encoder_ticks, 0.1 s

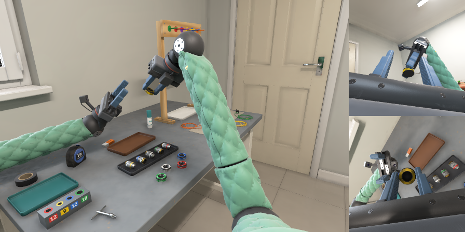R joints 48 17 -13 109 -124 99 29, 842 -129 274, 47 61 -64, 36 -79 -49, 34. L joints 62 28 -67 83 25 60 -143, 847 -35 278, -14 -69 71, -93 -15 -32, 54. Torso joints 557. Camera 107 -215 408, 95 1 -31, 0 -100 -3
2592,2242,1905,3285,642,3171,2381,34,2759,2365,1281,2994,2331,2736,421,54,557

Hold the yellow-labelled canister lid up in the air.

2608,2196,1906,3290,625,3151,2438,24,2759,2366,1281,2995,2331,2736,421,54,557
